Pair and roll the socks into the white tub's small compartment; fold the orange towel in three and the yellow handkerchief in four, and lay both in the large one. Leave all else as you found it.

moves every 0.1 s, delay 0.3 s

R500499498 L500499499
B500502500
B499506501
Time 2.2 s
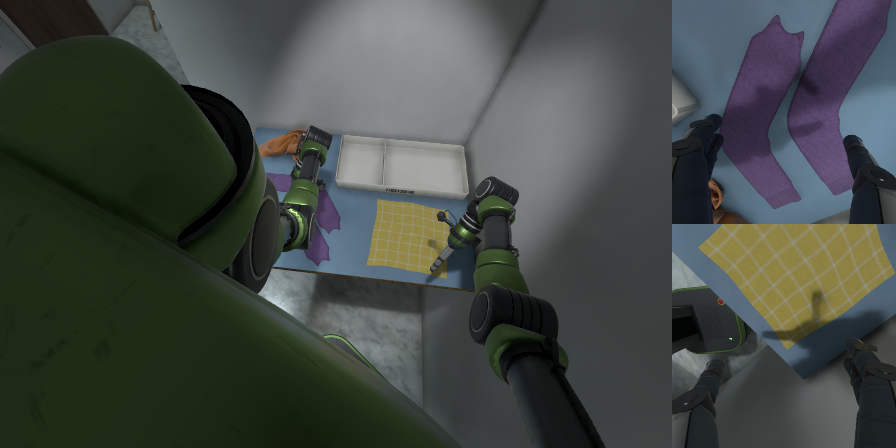C562 R585705337500600500569500572126t500425646i512574647m488574647e571624271 L473721396500600500431500428126t500575645i512426647m488426647e474645325 E544562

B499512502
B498519503
B497526504
L498500500 B496532506
B496537507
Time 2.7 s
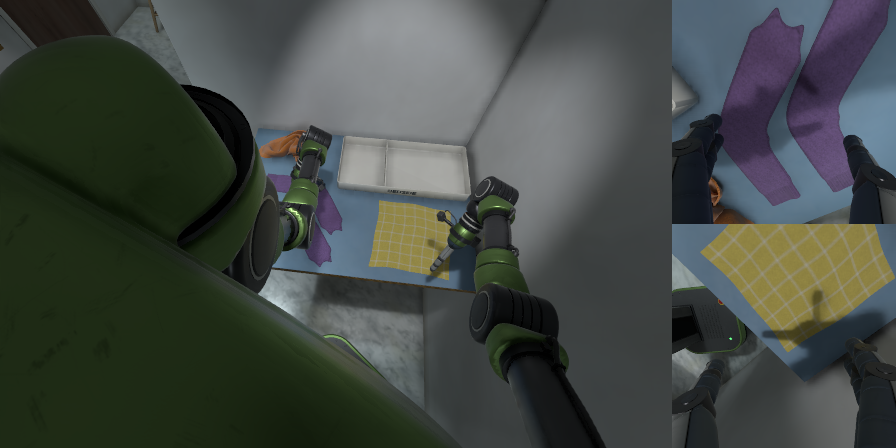C562 R584705338500600500569500572126t500425646i512574647m488574647e570624272 L472721397500600500431500428126t500575645i512426647m488426647e473645326 E544562

B495543507
B495547508
B494551509
B494555509
B493559509
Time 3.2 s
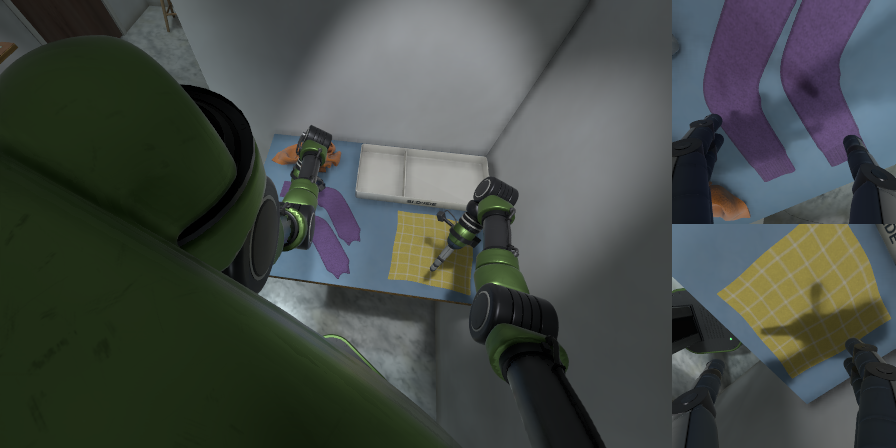C562 R585705337500600500569500572126t500425646i512574647m488574647e570624271 L472721396500600500431500428126t500575645i512426647m488426647e474645325 E544562

B493561510
B493563511
B493565512
B492566511
B492566511
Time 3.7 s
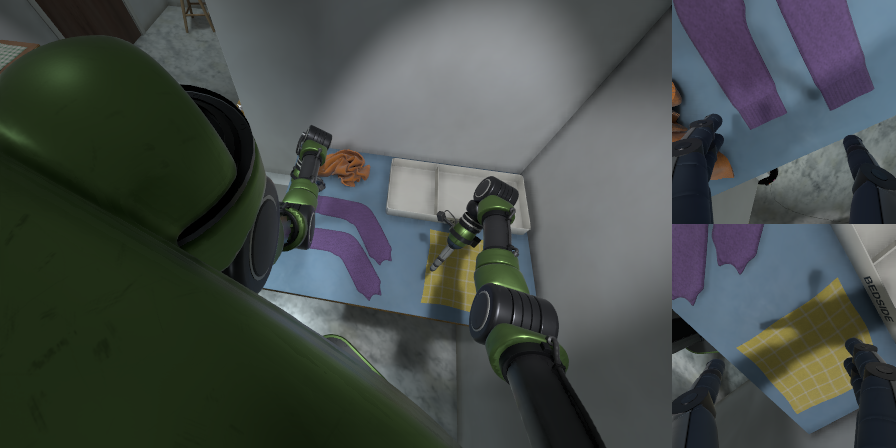C562 R585705337500600500569500572126t500425646i512574647m488574647e571624271 L472721396500600500431500428126t500575645i512426647m488426647e474645325 E544562

B492565511
B493564511
B493562511
B493560510
B493557510
